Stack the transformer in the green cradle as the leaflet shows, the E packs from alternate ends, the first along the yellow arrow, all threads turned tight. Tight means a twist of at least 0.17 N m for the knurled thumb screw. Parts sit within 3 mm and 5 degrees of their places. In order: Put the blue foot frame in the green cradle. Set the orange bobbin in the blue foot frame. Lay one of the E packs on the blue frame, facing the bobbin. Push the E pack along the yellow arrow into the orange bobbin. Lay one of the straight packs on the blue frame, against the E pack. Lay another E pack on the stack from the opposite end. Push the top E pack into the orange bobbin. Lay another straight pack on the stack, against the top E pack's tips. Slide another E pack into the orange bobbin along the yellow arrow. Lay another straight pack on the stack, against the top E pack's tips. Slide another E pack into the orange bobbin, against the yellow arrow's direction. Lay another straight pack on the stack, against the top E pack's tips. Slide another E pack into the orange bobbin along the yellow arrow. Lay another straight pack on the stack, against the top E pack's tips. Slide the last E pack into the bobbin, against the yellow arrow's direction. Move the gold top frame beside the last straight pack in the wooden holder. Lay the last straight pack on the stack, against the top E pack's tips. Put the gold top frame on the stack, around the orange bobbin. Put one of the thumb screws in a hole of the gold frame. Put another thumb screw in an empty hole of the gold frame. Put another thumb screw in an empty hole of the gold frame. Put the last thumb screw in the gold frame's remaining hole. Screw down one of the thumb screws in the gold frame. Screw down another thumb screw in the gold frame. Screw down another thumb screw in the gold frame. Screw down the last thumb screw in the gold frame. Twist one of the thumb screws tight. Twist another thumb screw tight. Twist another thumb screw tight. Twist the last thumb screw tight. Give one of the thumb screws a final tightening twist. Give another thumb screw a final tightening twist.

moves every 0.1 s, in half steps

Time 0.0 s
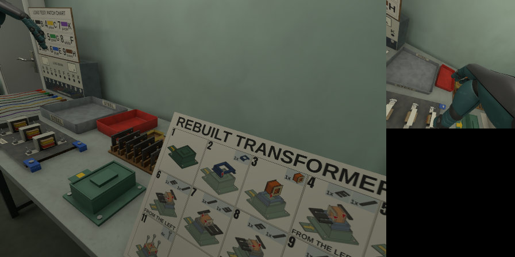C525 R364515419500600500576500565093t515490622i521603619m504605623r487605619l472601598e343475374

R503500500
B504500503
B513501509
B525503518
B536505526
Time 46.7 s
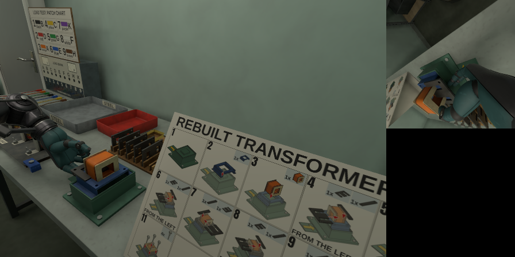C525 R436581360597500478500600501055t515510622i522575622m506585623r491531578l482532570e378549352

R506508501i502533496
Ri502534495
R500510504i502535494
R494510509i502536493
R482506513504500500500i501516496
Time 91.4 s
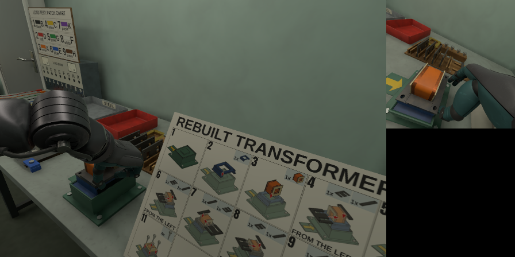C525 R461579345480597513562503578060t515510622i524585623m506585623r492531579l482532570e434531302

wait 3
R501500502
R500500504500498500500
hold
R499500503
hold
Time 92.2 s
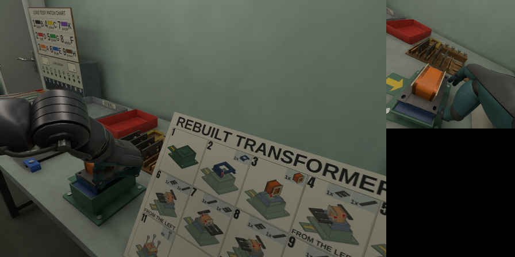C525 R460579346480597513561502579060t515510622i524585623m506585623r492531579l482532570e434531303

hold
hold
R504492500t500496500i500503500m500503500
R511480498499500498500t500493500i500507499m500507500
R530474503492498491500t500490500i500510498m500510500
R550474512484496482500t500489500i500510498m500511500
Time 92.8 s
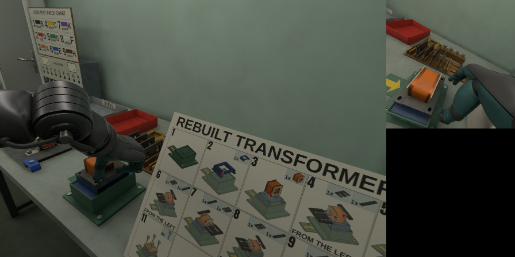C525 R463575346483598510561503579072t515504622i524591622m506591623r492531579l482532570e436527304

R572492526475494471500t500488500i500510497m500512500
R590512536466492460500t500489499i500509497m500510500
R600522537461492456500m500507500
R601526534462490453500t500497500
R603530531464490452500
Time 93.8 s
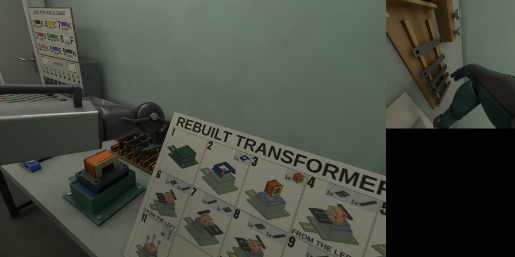C525 R519586357558569458551509586093t515490622i524604619m506605623r492531579l482532570e458544338

R567532499483488468500
R542520500490492480500
R521510499494496490500
hold
hold
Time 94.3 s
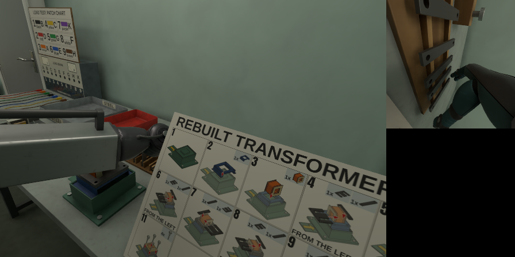C525 R530591357571554456547510588093t515490622i524604619m506605623r492531579l482532570e463554339

hold
Ri498506497
Ri499505498
hold
Ri500504498
Ri500504498
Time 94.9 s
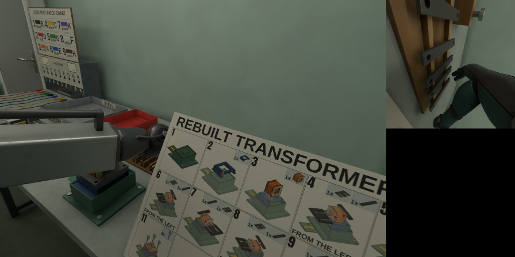C525 R530591357572554456547509588093t515490622i523610617m506605623r492531579l482532570e463554339

Ri500504498
Ri500504498
Ri501504498
Ri501504498
Ri501504498
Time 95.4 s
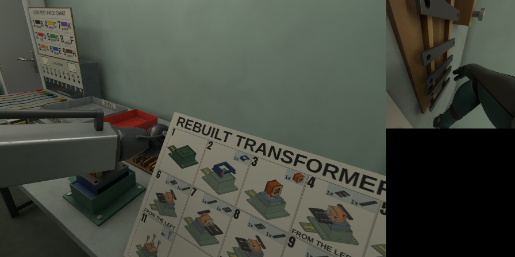C525 R530591357572554456547509588093t515490622i524616613m506605623r492531579l482532570e463554339

Ri500504498
Ri500504498
R500502500i500502499
R502506499502500499500i500502499
R502512499i500502499
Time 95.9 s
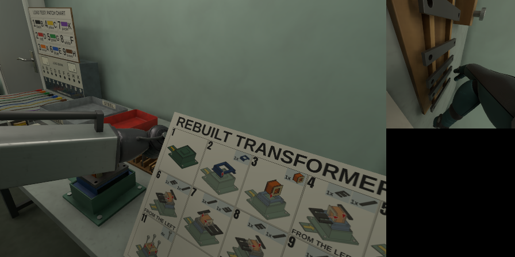C525 R530591357572554456547509588093t515490622i524620611m506605623r492531579l482532570e463555339

R502520499
R500524500i500502499
R500518500i500502499
R501510502
Ri501502499
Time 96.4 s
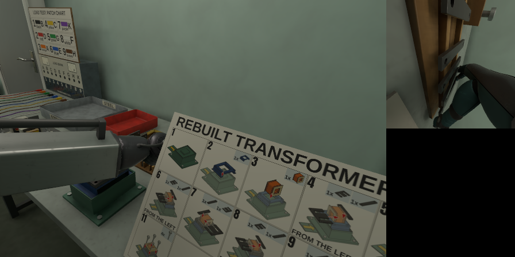C525 R530596357572554456547508588093t515490622i523623609m506605623r492531579l482532570e463559339

R500502500i501502499
hold
Ri501502499
Ri501502499m498499500
Rt501503500m498497500
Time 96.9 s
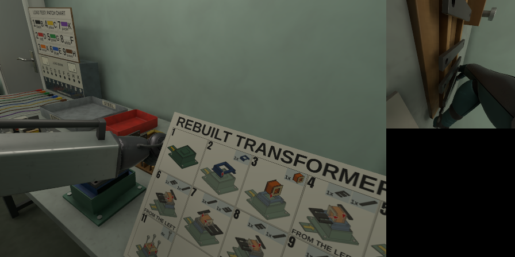C525 R530596357572554456547508588093t515491622i524625607m505605623r492531579l482532570e463559339

Ri501502499
Ri501502499
Rt501502500m499498500
Ri501501499m500498500
Rt501502500m500497500
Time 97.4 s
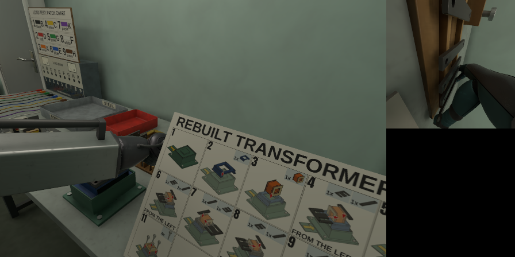C525 R530596357572554456547508588093t516494622i525627606m504602623r492531579l482532570e463559339

Rt500502500m500497500
R501500502499498498500i500499501m499496501
Rt500502500m499495501
R500500500500500500500i499498502m499494501
Ri499498502
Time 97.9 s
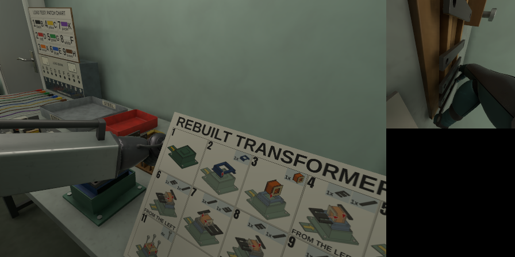C525 R530596357572554457547508588093t516494622i524626606m503601623r492531579l482532570e463559338

Rm501496501
hold
hold
R500498500
R500494500
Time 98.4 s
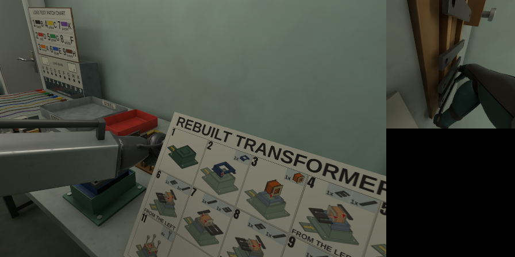C525 R530596357572554456547508588093t517494622i524625607m504601624r492531579l482532570e463559338

R496480500
R487462501
R472442501
R459426502
R453416503
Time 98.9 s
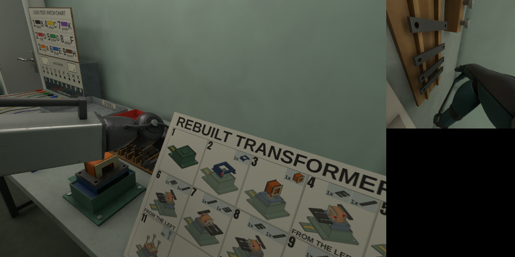C525 R523581357572554457547508588093t517494622i524625608m504601624r492531579l482532570e457548338

R450416503
R445426503
R438440503
R425460504
R412482505
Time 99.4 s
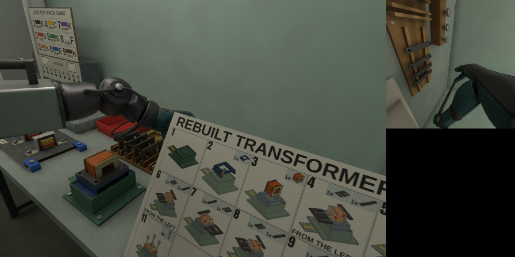C525 R505565358572554457547508588093t517494622i524625608m504601624r492531579l482532570e441533337

R406494504
R403498503
R402500504500502500500
R402502504
R403502506
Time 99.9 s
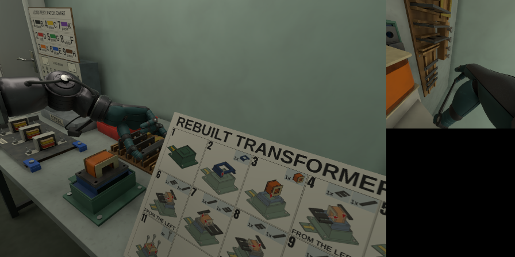C525 R477564358572553456547508588093t517494622i524625608m504601624r492531579l482532570e415532336

R403502506
R404502505
R404500505
R404504505
R407508505
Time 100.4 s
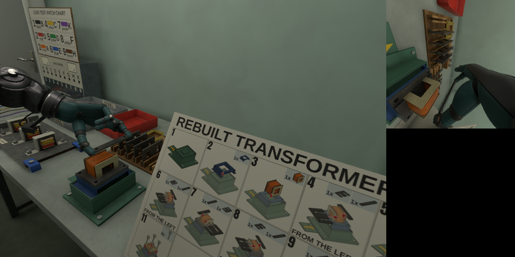C525 R449565359572553456547508588093t517494622i524625608m504601624r492531579l482532570e391532335

R420522504
R437544504
R462554500
R490552495
R505542492
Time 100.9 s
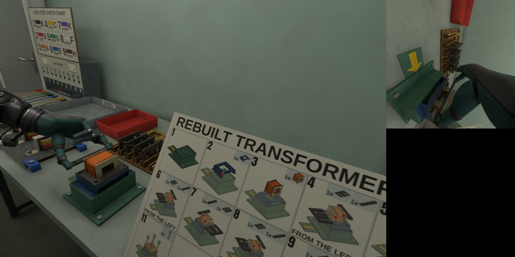C525 R438576359572553456548508588093t517494622i524625608m504601624r492531579l482532570e379541333

R509528495
R508514498
hold
hold
hold
R503502501499500503500
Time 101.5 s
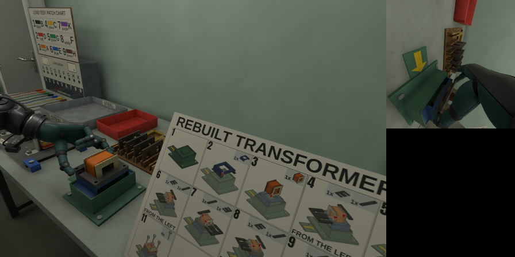C525 R439579358572554456547508588093t517494622i524625608m504601624r492531579l482532570e380544333

R506504499500498504500
R509504499500498504500
R509504499502498503500
R508506498502498503500
hold
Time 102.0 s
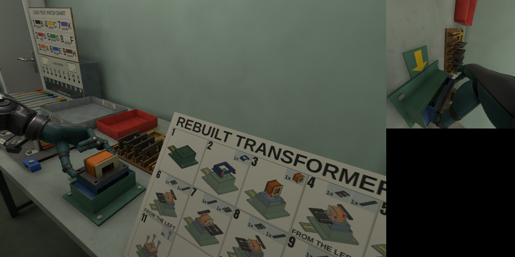C525 R440580358571556458546509588093t517494622i524625608m504601624r492531579l482532570e382543332

R504502500
R503502501
hold
hold
Rt499501500i500501499m500500499
Rt499500500m500500499
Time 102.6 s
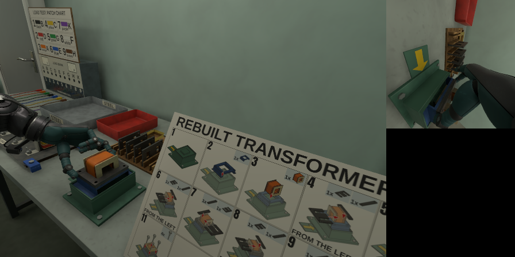C525 R441581358571557458546509589093t517494622i524625607m504601623r492531579l482532570e382543331

Rt500499500i500499500m500500501
Ri500499501m500500501
R501496502t500499500m500501501
R501490502t500499500
R498480501t500498500i500497502
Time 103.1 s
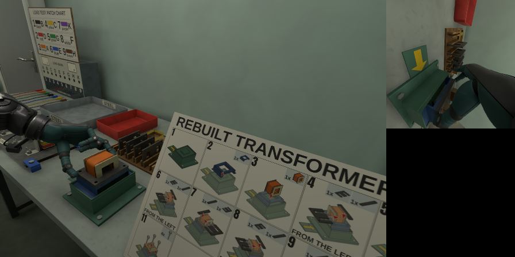C525 R441580358571557458545509589093t516493622i524624608m504603624r492531579l482532570e382543332

R498474501t500498500i500494504m501500500
R498478501t499498500i500488507m501501499
R501486502i500486508m502501499
R501494502i500487507
Ri500491504m501501500
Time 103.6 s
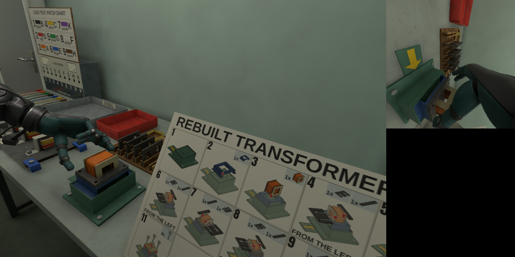C525 R440575358571557458545509589093t516490622i523610617m506604623r492531579l482532570e382539332

hold
Ri500497501
R503498501501498502500t499502500i500497501m500498500
R508486505499488506500t499505500i500494502m500495500
R517470513498474513500t500508500i500492503m500491500
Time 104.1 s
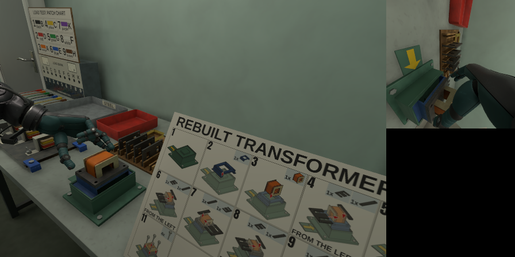C525 R440573359571558461542510590093t515492622i523602619m506603623r492531579l482532570e383537331

R533456527496454524500t500510500i500491503m500489500
R550450544494436532500t500511500m500489500
R570462560497424537500t500511500i500493502m500489500
R584480573498420539500t500511500i500492501m500489500
R590494578498418539500t500509500i500489501m500488500
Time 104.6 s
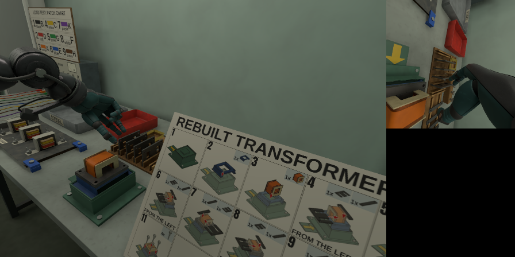C525 R454564373563578499479518596066t515507622i523590623m506587623r492531579l482532570e414520330

R589506579498416539500t500507500i500489501m500488500
R577532568498420539500t500506500i500489500m500488500
R563554553497426537500t500505500i500490500m500489500
R545554536499444529500t500506500
R527542521498466520500t500507500i500494500m500494500
